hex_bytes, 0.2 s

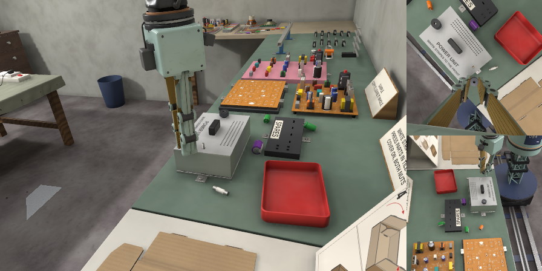R -65 313 556, 0 100 0, 38 0 -93, 24. Camera 417, -4 48 88, 100 9 0

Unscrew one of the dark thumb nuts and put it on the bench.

7C980B80F7F47DFB7BEB2
